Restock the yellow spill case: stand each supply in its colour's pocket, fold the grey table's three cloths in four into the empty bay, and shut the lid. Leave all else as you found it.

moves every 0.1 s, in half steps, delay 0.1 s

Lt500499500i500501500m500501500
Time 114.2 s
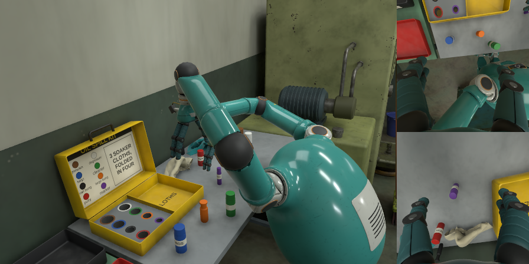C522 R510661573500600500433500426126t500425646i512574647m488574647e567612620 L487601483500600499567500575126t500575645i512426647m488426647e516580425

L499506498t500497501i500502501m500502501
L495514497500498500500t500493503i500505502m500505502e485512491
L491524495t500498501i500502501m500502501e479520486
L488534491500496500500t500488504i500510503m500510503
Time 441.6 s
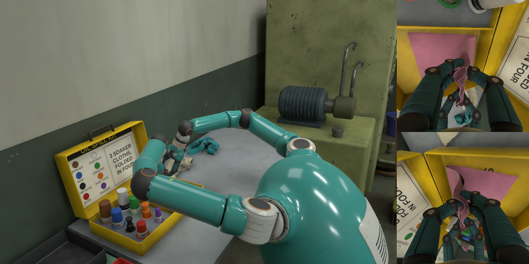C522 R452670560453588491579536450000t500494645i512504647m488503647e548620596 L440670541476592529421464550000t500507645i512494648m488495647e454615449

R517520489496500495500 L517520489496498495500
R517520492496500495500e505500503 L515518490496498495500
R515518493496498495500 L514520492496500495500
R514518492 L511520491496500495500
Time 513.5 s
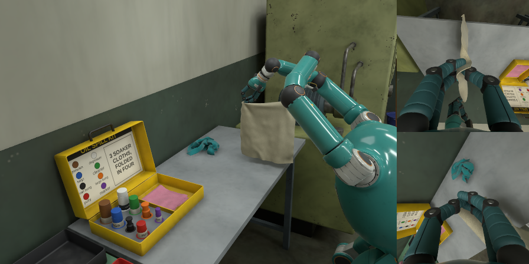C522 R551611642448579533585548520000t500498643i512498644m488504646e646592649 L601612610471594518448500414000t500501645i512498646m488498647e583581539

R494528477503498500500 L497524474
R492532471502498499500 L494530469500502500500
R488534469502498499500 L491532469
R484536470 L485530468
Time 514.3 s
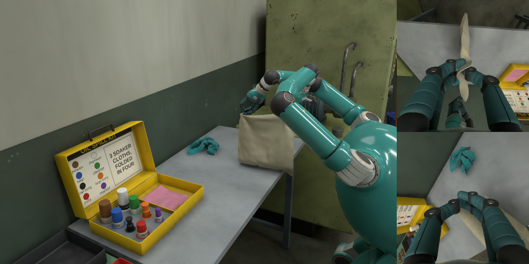C522 R546624629448579533585547523000t500498643i512498644m488503646e639596647 L596624598471594518448500415000t500501645i512498646m488498647e569586528

R470532455503504498500 L472528455505502496500e461514447
R466528450505504496500 L469526448506502495500
R463526447506504495500e454498445 L468526444506502495500
R463528447506504495500 L468528444506502495500
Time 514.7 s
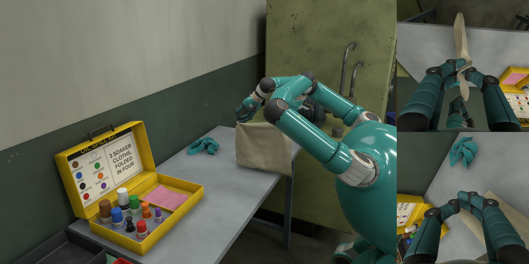C522 R539631617451579536587543523000t500498643i512498644m488504646e629596637 L589631586473594522447505415000t500501645i512498646m488498647e560590515

R466532448505504496500 L468530446505502496500
R467540452503502498500 L470538450503502498500
R469544458500500497500 L474542454
R472548461 L475548459
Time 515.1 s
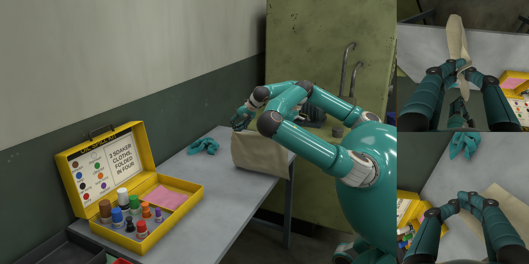C522 R533638608454580539589540523000t500498643i512498644m488504646e621600627 L583638577475594525446509416000t500501645i512498646m488498647e553596501

R472552461497502500500 L475552459499502498500e483526447
R471554460497502500500 L474552457
R472552458 L475550456499500498500
R475550461497500500500 L478548459497500500500
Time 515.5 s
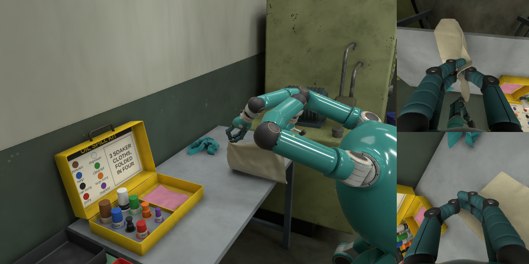C522 R527651598455581538589539522000t500498643i512498644m488504646e614606619 L576650567476594525447509416000t500501645i512498646m488498647e550603490

R477544467494500499500 L480544465496500501500
R478542472493500501500 L482542468494500502500
R480538472492498503500 L482538471492500503500
R482534474492498503500 L483534472491500502500
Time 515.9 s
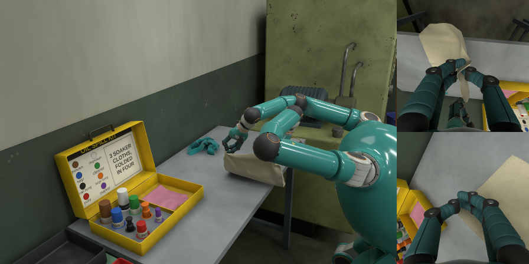C522 R523659591455583534589540521000t500498643i512498644m488504646e610612614 L573658561475594522447506416000t500501645i512497646m488498647e548608483

R483530478491498502500 L486530476492500503500
R488522484 L489524480494500502500
R493516491496500501500 L494516487
R495508497 L498506494498500501500
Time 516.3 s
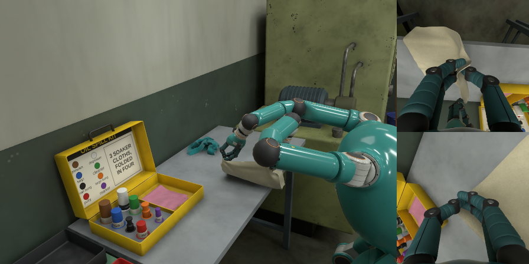C522 R520664587454584530589541521000t500498643i512498644m488504646e609616612 L570664556474595517447501415000t500501645i512497646m488498647e548610481

L500502497
hold
hold
hold
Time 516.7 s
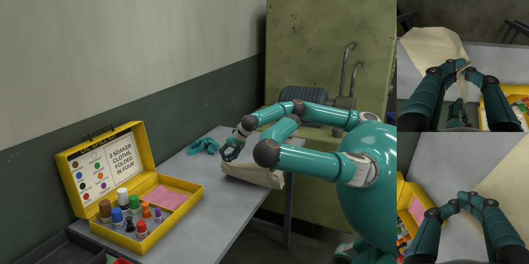C522 R520665587454584529589542521000t500498643i512498644m488504646e609616612 L569665556474595517448500415000t500501645i512497646m488498647e548610481

hold
hold
R503498508498500501500e503492510 L505500506498502501500
R508496517498498501500e508490527 L510498515497502502500
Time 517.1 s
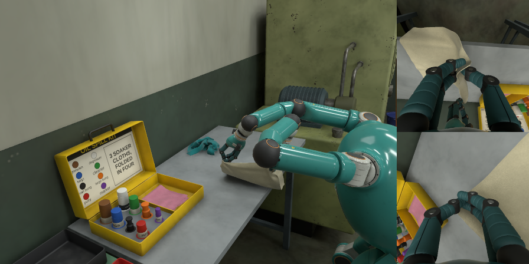C522 R520665587454584529588542521000t500498643i512498644m488504647e609615612 L570665556473595516448500415000t500501645i512497646m488498647e548610482

R516492533497494502500e516490549 L518494529494500502500
R523490545497492502500e524490565 L524492540492498503500
R528490552495492504500 L529492546492500506500
R529494553495492504500 L530494548491500507500
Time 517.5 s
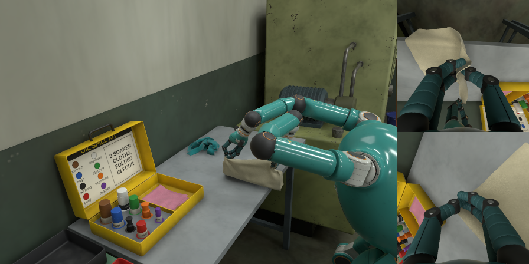C522 R525663595451583524586544525000t500498643i512498644m488504647e614613625 L574663564470595512448494415000t500501645i512497646m488498647e548607496

R528498552495492504500 L528502549489498506500
R528504552492494503500e538500564 L528508549491498505500e518490580
R528516552491496502500e541504562 L528514549492500506500e522494579
R527520550490496503500 L528518549492500506500e524500578
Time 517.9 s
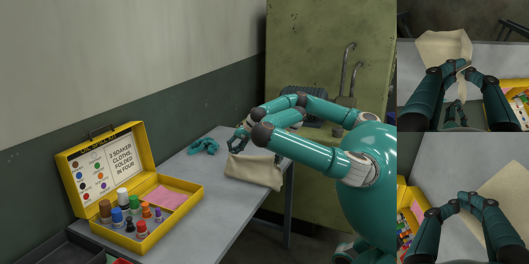C522 R531665606448583518584547527000t500498643i512498644m488504647e622614639 L580665574466594504450486414000t500501645i512497646m488498647e552605515

R524522547491496505500 L527522547492500506500e525502574
R494498489503502498500 L501500502500500500500
R484482470 L501500502
hold
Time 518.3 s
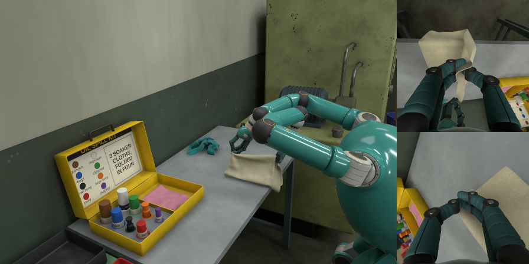C522 R531665607447583517584547527000t500498643i512498644m488504647e623614641 L581665576465594503451485414000t500501645i512497646m488498647e553605517

hold
hold
hold
hold
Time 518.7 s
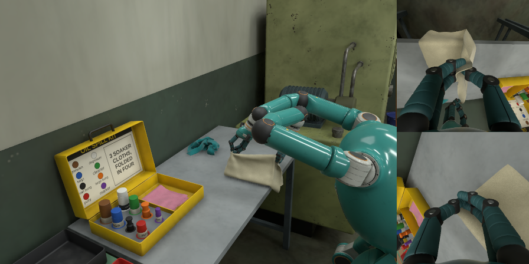C522 R532665608448583517584547527000t500498643i512498644m488504647e623614641 L581665576465594503450485415000t500501645i512497646m488498647e552605517

R499500498
hold
hold
R500502503 L502500503
R503504508498498501500 L505502506499500498500
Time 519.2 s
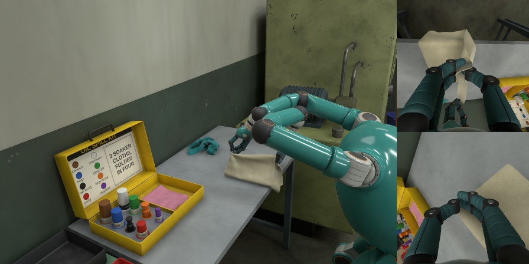C522 R532665607448583517584547527000t500498643i512498644m488504647e623614641 L581665576465594503450485415000t500501645i512497646m488498647e552605517

R507506515 L507506512498500497500
R509508518497500500500 L511510517498500497500
R511510520496500498500 L513510520498500497500
R511510520496500498500 L513510520498500497500
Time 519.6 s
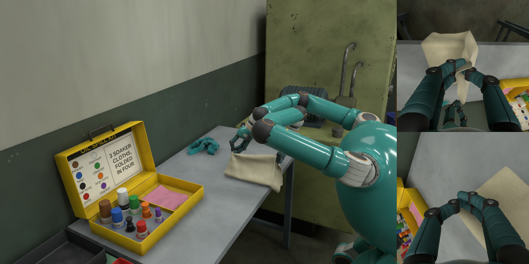C522 R533666610447584515584548527000t500498643i512498644m488504647e626616645 L583667579467595502450484415000t500501645i512497646m488498647e554606522

R509512521496500498500 L512512521496500495500
R509514521496498498500 L512514521496502495500
R509516521 L511516520498502497500
R511518520 L512518518499500498500
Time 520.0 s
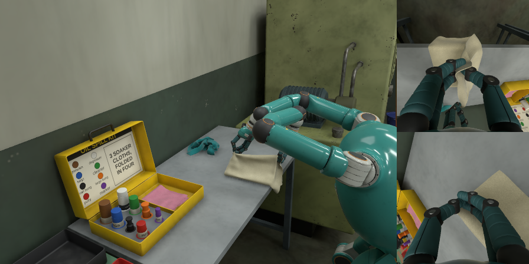C522 R536669615448585512584547526000t500498643i512498644m488504647e629618649 L585669583470596499449483416000t500501645i512497646m488498647e555609527

R509520518499500498500 L511520517
R508522519 L509520518499500498500
R509524518499500498500 L511522517
R509524518 L511524517
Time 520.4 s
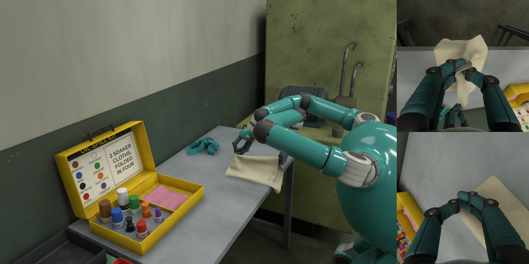C522 R538674619449585512584547526000t500498643i512498644m488504647e632620652 L587674587472596498449483416000t500501645i512497646m488498647e557612532

R509524518 L511526517
R508524517 L510526515
R508524517499500498500 L508524514499500498500
R507520515 L508522514
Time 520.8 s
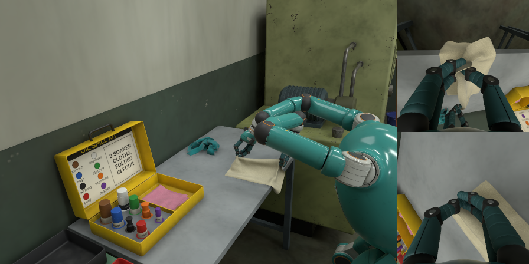C522 R540679623449586511585547526000t500498643i512498644m488504647e634623654 L590680591472596498449483416000t500501645i512498646m488498647e558615536

R508520514e508500507 L508524514
R510520515e509504508 L507524512
R507520515500498497500e509508508 L509524511500500497500
R508522514 L507524512
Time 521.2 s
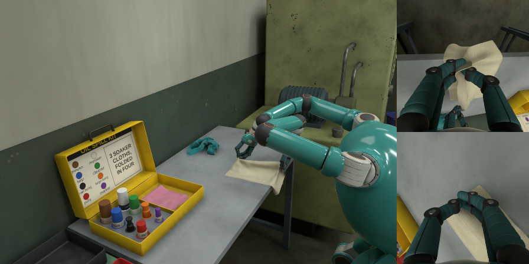C522 R542684626450586511585546526000t500498643i512498644m488504647e636624656 L591685594472596497449483416000t500501645i512498646m488498647e559618540

R508520514 L506522511
R508518514 L507522509
R506514511 L506516508
R502508506 L504510505
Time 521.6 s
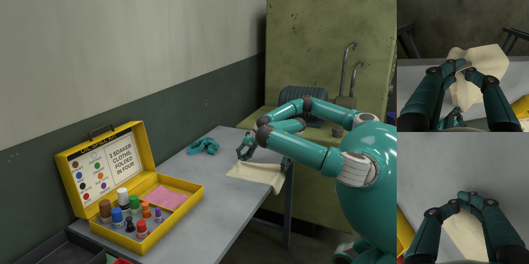C522 R544688629451586511585545527000t500498643i512498644m488504647e638626658 L593690596473596497449483416000t500501645i512498646m488498647e560621542

hold
hold
R501500502
hold
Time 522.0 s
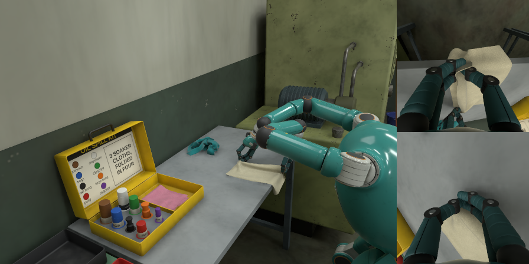C522 R544688629451586511585545527000t500498643i512498644m488504647e638626658 L593691596473596497449483416000t500501645i512498646m488498647e561622542

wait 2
Rt500522485i500486491m500477487 Lt500474481i500522487m500522486
Rt500506494i500500497m500493494 Lt500491492i500507495m500506494
Rt500487501i500517502m500511499 Lt500513500i500488500m500488499
Rt500480503i500520503m500517501 Lt500521501i500482501m500482500
Rt500478504i500519503m500519501 Lt500523502i500479501m500480501
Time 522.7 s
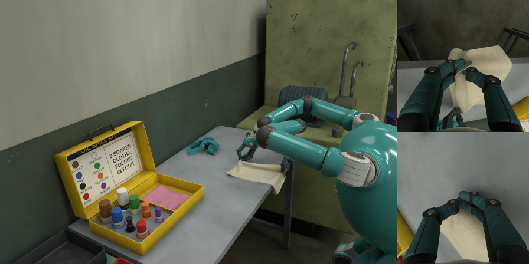C522 R544688630451586511585545527000t500493642i512506644m488508645e638626658 L593691596473596497449483416000t500505643i512494645m488493646e561622542

Rt500487502m500511501 Li500486501
Rt500496500m500504500 Lt500504500i500495500m500496500
Rt500501500 Li500500501
Rm500499500 Lt500498500i500502500
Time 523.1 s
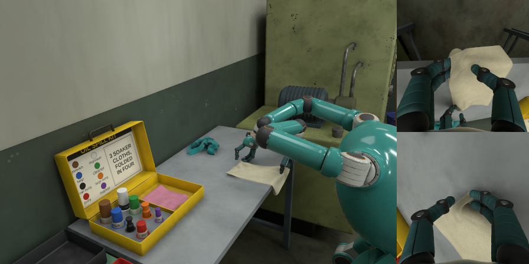C522 R544688630451586511585545527027t500477645i512521646m488522647e638626658 L593691596473596497449483416028t500523645i512478647m488478646e561622542

Lm500501500
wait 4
R501498502 L501498502
R501494504t500499500m500501500 L502494503i500499500
R502488506 L503486508
R505482506i500501500 L505480509t500501500m500499500
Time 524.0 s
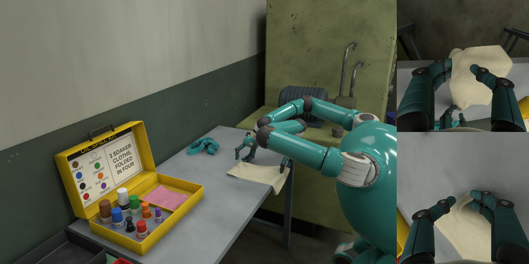C522 R544688630451586511585545527027t500477645i512521646m488521646e639625659 L594690597473596497449483416027t500522645i512479646m488479646e561621543

R509476508 L505476509500502500500i500499500e509480505
R509470511498502501500t500498500i500502500m500502500 L503472510501506502500t500502500i500498500m500498500
R510464510498506504500 L499464511502508503500
R511462507497508505500t500498500i500503500m500503500 L493460511504512505500t500503500i500498500m500497500
